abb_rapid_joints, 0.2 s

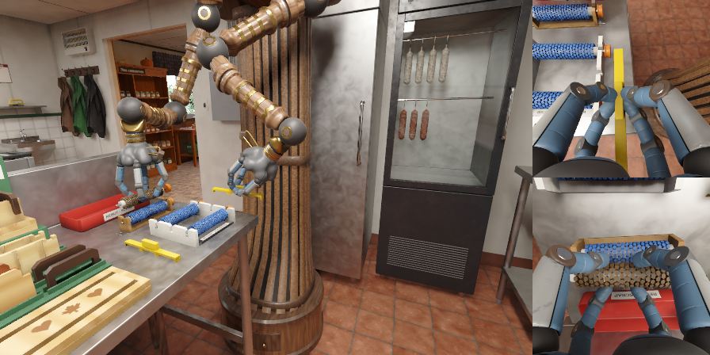R joints 61 22 -83 97 23 -99 75, 587 -213 94, 0 1 -100, 64 -77 0, 53, tips 0 -37 178, 36 -1 178, -1 35 178, -35 1 178. L joints -46 66 135 102 -46 -103 -40, 459 84 111, -7 -73 -68, -75 -41 52, 9, tips 0 12 175, 15 -6 175, 5 -16 174, -10 3 175. Torso joints 664. Base. Camera 1252 544 390, -88 -39 -26, -40 92 -3
T_ROB_R: MoveAbsJ [61.4,22.3,-83.1,97.2,22.7,-98.7,75.4], vmax, fine, tool0;
T_ROB_R: g_MoveTo 52.8;
T_ROB_R: Set_thumb [0.0,-37.0,178.3];
T_ROB_R: Set_index [36.2,-0.8,177.6];
T_ROB_R: Set_middle [-0.6,35.5,177.5];
T_ROB_R: Set_ring [-35.0,0.8,177.8];
T_ROB_L: MoveAbsJ [-46.1,66.3,135.5,102.2,-45.7,-103.3,-40.0], vmax, fine, tool0;
T_ROB_L: g_MoveTo 8.6;
T_ROB_L: Set_thumb [0.0,12.1,175.5];
T_ROB_L: Set_index [15.0,-6.4,175.5];
T_ROB_L: Set_middle [5.0,-16.2,173.5];
T_ROB_L: Set_ring [-10.3,3.0,175.1];
Set_torso [664.4];
Set_base [0.0,0.0,0.0];

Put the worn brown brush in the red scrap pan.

T_ROB_R: MoveAbsJ [67.0,23.6,-83.9,96.5,23.7,-98.1,70.5], vmax, fine, tool0;
T_ROB_R: g_MoveTo 38.2;
T_ROB_R: Set_thumb [0.0,-27.8,174.7];
T_ROB_R: Set_index [24.2,5.2,172.6];
T_ROB_R: Set_middle [6.3,24.5,173.5];
T_ROB_R: Set_ring [-23.9,-8.1,173.7];
T_ROB_L: MoveAbsJ [-46.0,66.3,135.5,102.1,-45.6,-103.3,-40.0], vmax, fine, tool0;
T_ROB_L: g_MoveTo 0.0;
T_ROB_L: Set_thumb [7.0,-24.8,140.7];
T_ROB_L: Set_index [-32.8,15.5,127.6];
T_ROB_L: Set_middle [-17.0,24.9,134.5];
T_ROB_L: Set_ring [32.8,-16.0,133.0];
